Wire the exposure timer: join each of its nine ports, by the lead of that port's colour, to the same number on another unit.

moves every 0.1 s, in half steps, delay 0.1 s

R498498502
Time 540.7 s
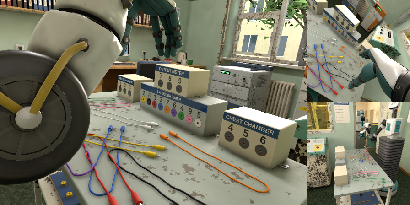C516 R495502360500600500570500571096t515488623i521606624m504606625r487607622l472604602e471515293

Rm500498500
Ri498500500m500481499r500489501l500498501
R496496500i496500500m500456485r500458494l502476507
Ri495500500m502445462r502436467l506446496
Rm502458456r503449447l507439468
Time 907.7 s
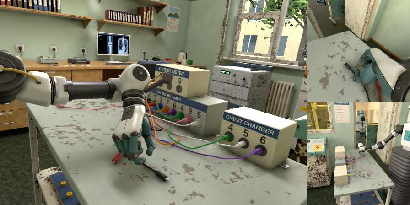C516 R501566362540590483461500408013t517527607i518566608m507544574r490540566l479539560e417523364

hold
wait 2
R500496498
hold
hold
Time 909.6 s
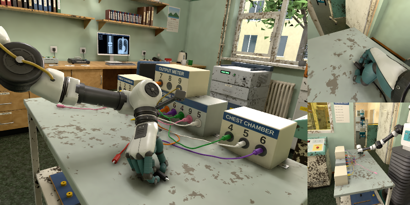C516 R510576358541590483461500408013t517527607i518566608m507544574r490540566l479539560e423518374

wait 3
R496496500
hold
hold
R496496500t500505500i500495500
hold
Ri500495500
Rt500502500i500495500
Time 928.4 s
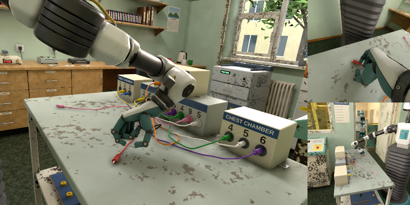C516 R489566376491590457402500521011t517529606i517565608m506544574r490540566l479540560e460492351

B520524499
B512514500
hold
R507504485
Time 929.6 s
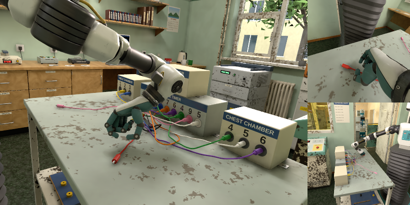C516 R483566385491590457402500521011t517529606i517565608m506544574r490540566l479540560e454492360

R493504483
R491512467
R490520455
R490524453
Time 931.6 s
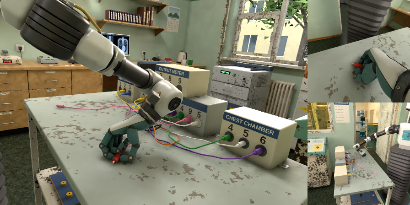C516 R481576374491590457402500521005t518533606i518561608m506544574r490540566l479540560e452495357

Rt500501500i501495500
Rt500500499i500497499
Rt501510494i502489493m500500498r500500498l500500498
Rt503519488i504482487m500500497r500500497
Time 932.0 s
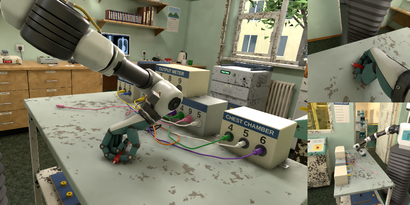C516 R481576374491590457402500521003t518533606i518558608m506544574r490540566l479540560e452495357

Rt502516491i503486490m500500497l501500497
Rt501513494i502488494m500500497r500500497
Rt501510496i502490495m500500497r500500497l501501498
Rm500500497l500500498
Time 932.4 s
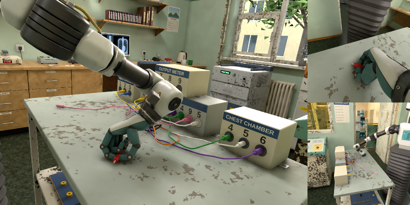C516 R481576374491590457402500521001t518535605i520557607m506544570r490540562l479540556e452495357

Ri500489494m500500497r500500497l500500498
hold
Rm500500497r500501497l500501498
R496492502
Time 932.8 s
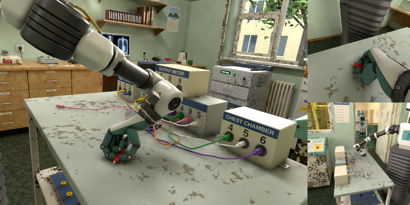C516 R481576374491590457402500521001t518535606i518557607m506544567r490540560l479540554e452495357

R496472504m500500497r500501498l500501498
R495450512498502498500
R486446543495508494500t501512494i502488494m500501498r500501498l500501498
R473460582491514489500t501511494i502490494
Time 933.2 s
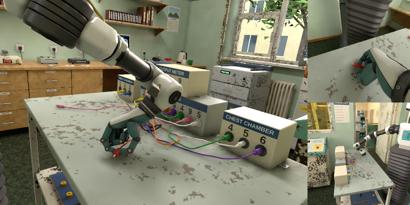C516 R481570376492590456402501522001t518535606i518557607m506544564r490541557l478541552e454489355

R464474613489522485500m500501499r500501499
R461482629490528481500r500501499
R463484633490534477500t502512494i503488494
R465482631490538475500t501511494i502489494
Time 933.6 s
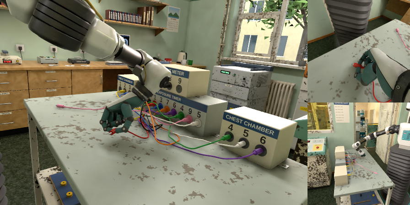C516 R474566398494587451408514536001t518535606i519557607m506545563r490542556l478542551e454490358

R465478631492544475500
R465476629492548475500t502511494
R465474629494554475500t503512493i502489493
R465474629496558478500t503515492i503486492
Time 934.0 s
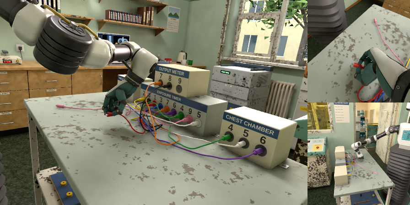C516 R468562424493585448427531560001t517535606i518557608m506545563r490543556l478542551e450503368

R465474625496564480500t502512494i501489494
R466476622495568484500t502515492i500486491
R468478616495570488500t503517490i504484490
R472480612497572492500t503519488i504482488
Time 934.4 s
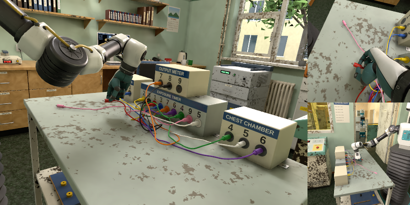C516 R461558449481585450464541584001t518535606i518557608m506545563r490543556l478542551e443514383

R475482606499574494500t503521487i504480486
R477484600501574494500t503523485i505479484
R477488600500576496500
R478492598502574498500
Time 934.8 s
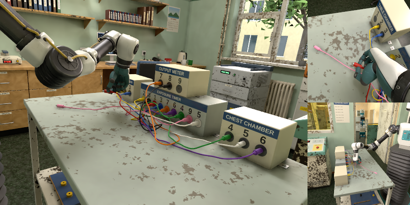C516 R456555471462585464511543590001t518535605i519557608m506545563r490543556l478542551e435520397

R476494598504574498500
R476494594506572499500
R477496578508564497500
R481496561508550497500
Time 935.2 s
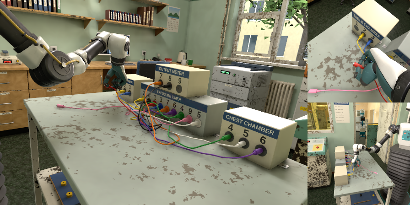C516 R451554492450586489554541574001t518535605i519557608m506545563r490543556l478542551e424523410

R484498547506540499500t503522486i505479485
R484496545506536499500t502518490i504483489m500501499r499501499
R482496547508534495500t502513493i503486492m500501498l500501499
R480494548511534489500t502512493i503487492m500501499
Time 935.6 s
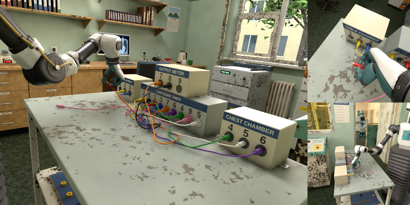C516 R448554503451587507573537557001t518535606i518557608m506545562r490543555l478542551e416525417

R480494548511534487500t502515491i503485490
R478494546511532487500t502518490i504483489m500499501l501499501
R478492544511528485500t503520488i505481486r500500501
R481492538510524483500t504522486i505479484
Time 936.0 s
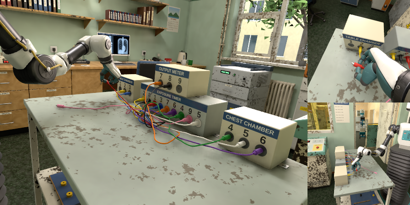C516 R445554513462589524587526541001t518535606i519557608m506545562r489543555l478542550e405526422

R483492537510520481500t504523485i505478483
R481492535510518481500
R481492535510518481500
R481492533508518481500
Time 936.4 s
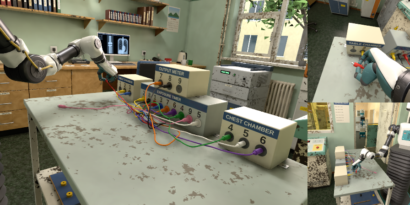C516 R443553521477591534595513530001t518535605i519557608m506545562r490543556l478542551e396526426

R488494523505512486500
R493496509
Rt503522486i505479484
Rt503518490i504483488r500501499l500500499
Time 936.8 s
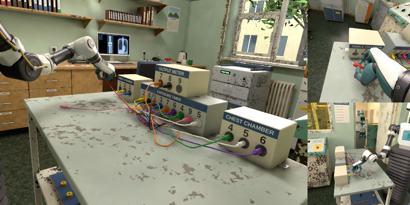C516 R442552525486591538597505523001t518535606i519557608m506545562r490543556l478542551e390525429

Rt502513493i503486491m500501499r500501498l500501499
Rt501510495i502489493r500501499
hold
Rm500500501r500500501l501499501
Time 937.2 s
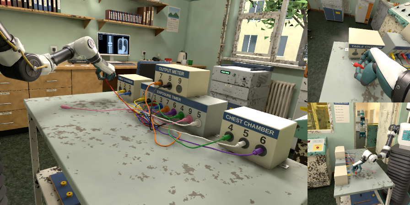C516 R442552524486591538597505523002t518535606i518557608m506546561r490544555l478543550e390526429

hold
R500496496 B501501501
R503496492 B502502501
R507496489 B502503502
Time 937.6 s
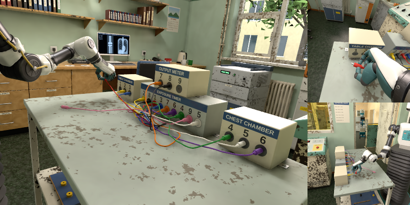C516 R442552524486591538597505524002t517535606i518557608m506546562r490544556l478542551e390526429

R509496487 B503504503
R514496481500502500500 B504505505
R516496477 B505506505
R518496475500504500500 B506507506
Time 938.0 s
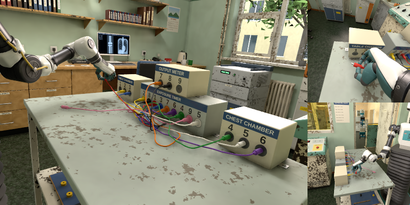C516 R442552524486591538597505524002t517535606i519557608m506546562r490544556l478542551e390527429

R520496472 B507507507
R525498468500504500500 B508508508
R529496464500504500500 B508509508
R529496460 B509511509
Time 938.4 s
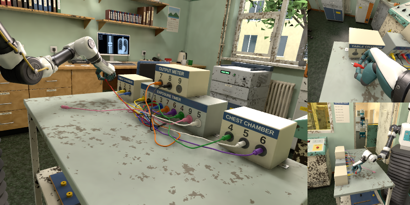C516 R442552525486591538597505524002t517535606i519557608m506546562r490544556l478542551e390529430

R529496460498504498500 B509511509
R532496459498504498500 B510512510
R534496457500506500500t502511495r500499500 B510512510
R538496453 B511512511
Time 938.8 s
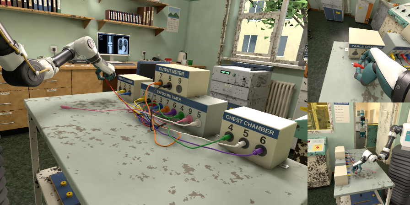C516 R442552525487592538597504524002t517535606i519557608m506546562r490544556l478542551e391531430

R538498451500504500500 B511513511
R540496451500504500500 B512513512
R538496451500506500500 B512514512
R538494451500506500500 B512513512
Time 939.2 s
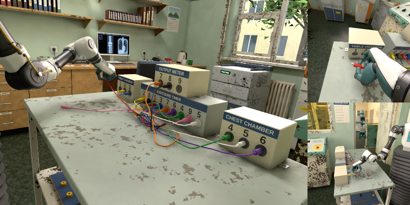C516 R442552525486591538597505524002t517535606i519557608m506546562r490543556l478542551e394533429

R538498449498506500500 B511514511
R538496449500506500500t503511494 B511513511
R538496451t503510495 B511513511
R538496453500504500500 B511513512
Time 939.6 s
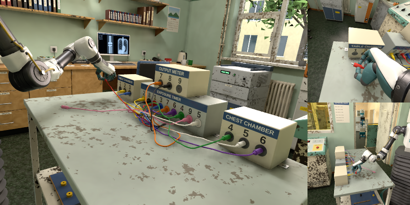C516 R442552524486591538597505523002t518534606i519557608m506546562r490543556l478542551e398533428

R538496455500504500500i502490494 B511513511
R534496455500506500500 B511512511
R532496457 B511512510
R534498459498504498500 B510511510
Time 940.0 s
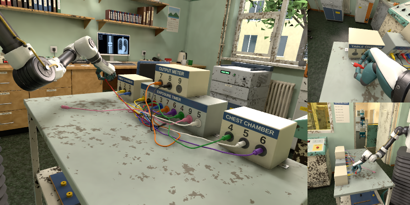C516 R442552525486591538597505523002t518534606i519557607m506546562r490543556l478542551e403530425

R531496461498504498500 B509511509
R527496464500504500500 B508510509
R525496466 B508509508
R523496470500504500500 B507508507
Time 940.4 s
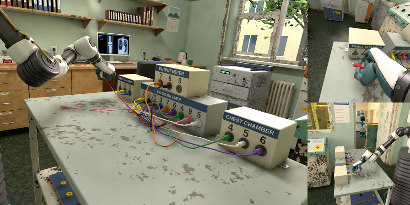C516 R442552525486591538597505523002t518534606i519557607m506546562r490543556l478542551e408525423

R522496474 B506507506
R518496477 B506507506
R514496479500502500500 B505506505
R509498485 B504504504
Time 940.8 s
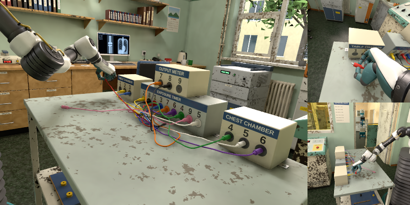C516 R442552525486592538597505523002t518534606i519557607m506546562r490543556l478542551e413519420

R507496489 B503503503
R507496493
R502496496
hold
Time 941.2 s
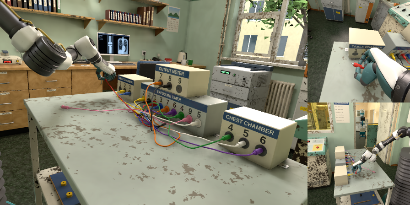C516 R442552525486591538597505524002t518534606i519557607m506546562r490543556l478542551e415515420

hold
hold
hold
hold
R500502504500514500500
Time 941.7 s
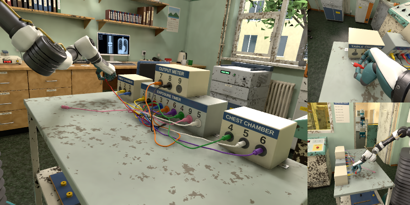C516 R442552524486591538597505524002t518534606i519557607m506546562r490543556l478542551e415515419

R503508506500530500500
R505512510498548500500t501512495i502488493
R509510515498560500500t502514493i503486491
R511506517498570502500t502517491i502484489
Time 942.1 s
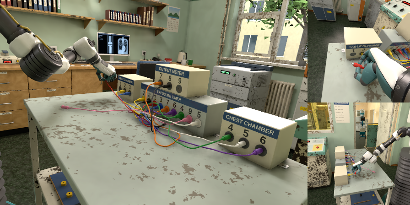C516 R443554525493591540600505506002t518534606i521557608m506546562r490543556l478542551e408522425

R513502517498574502500t504520488i499482487
R513502517498576500500t505522486i503480485
R512508519498574500500t505523485i505479484
R511530517500568502500
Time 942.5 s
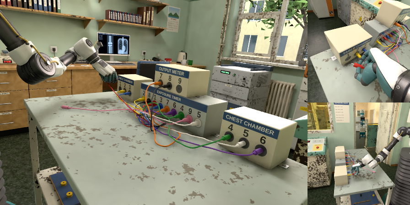C516 R447555528511592538591506459001t517535606i519557607m506546562r490543556l478542551e393529446

R511552515500560502500
R507558511500548500500
R503546508500532498500
R500526502500518500500
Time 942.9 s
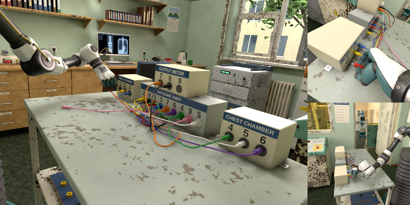C516 R450563531523592531569507428001t517535606i519557607m506546562r490543556l478542551e386525463

hold
R498498498500502500500
hold
hold
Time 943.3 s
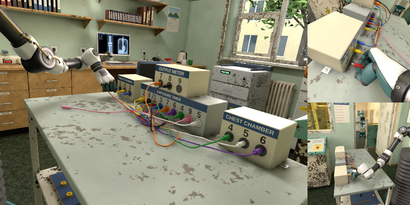C516 R451568532527592528561507421001t517535606i519557607m506546562r490543556l478542551e385524467

R496496500
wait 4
R504494502500504500500
R510494503500508500500
R514494505500510500500
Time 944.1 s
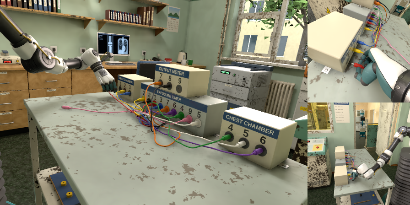C516 R451568532527592528560507421001t517535606i519557607m506546562r490543556l478542551e385524467

R512496505500508500500
R509494507
R508494505500502500500
R504492504
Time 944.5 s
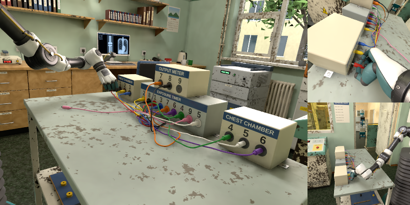C516 R454568533528592527556507418001t517535606i519557607m506546562r490543556l478542551e386520471

R502492502
R500490504
R502488504
R502490504
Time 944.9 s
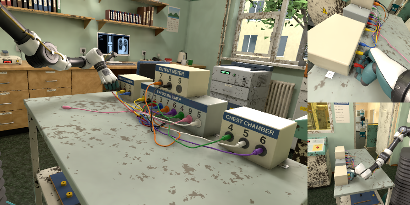C516 R454567534528592526556507417001t517535606i519557607m506546562r490543556l478542551e386519472

R504492504
R505492506500502498500
R507490511500504498500
R509490513
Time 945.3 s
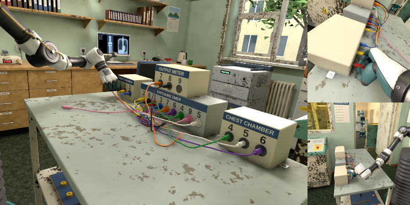C516 R455567534528592526556507417001t516535606i519557608m506546562r490543556l478542551e386518473

R513490515502502500500
R513490515t507522486
R513490513
Rt505522485
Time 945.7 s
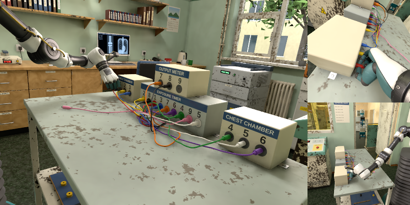C516 R456567535528593525554507416001t515536605i518557608m506546562r490543556l478542551e386515477

hold
hold
R501492506500500498500
R494494499
